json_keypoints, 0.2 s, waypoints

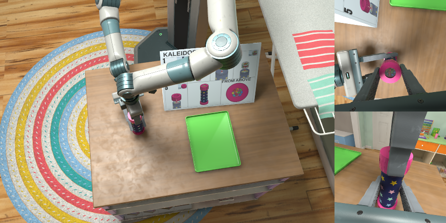R 648 364 74, 44 79 -43, 87 -48 -1, 46. L 640 351 159, 0 0 -100, 43 90 0, 55. Base. Camera 929 808 1395, -29 -28 -92, -67 74 -1
{"right": {"points": [595.4, 269.0, 125.4, 618.7, 380.2, 74.5, 676.7, 348.1, 74.2]}, "left": {"points": [639.8, 351.7, 279.5, 655.9, 385.1, 159.4, 623.4, 317.7, 159.6]}, "base": [0.0, 0.0, 0.000]}

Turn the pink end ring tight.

{"right": {"points": [595.1, 269.0, 124.3, 623.1, 377.7, 73.3, 672.4, 350.4, 73.4]}, "left": {"points": [639.4, 351.5, 279.5, 654.5, 380.6, 159.6, 625.2, 322.7, 159.4]}}
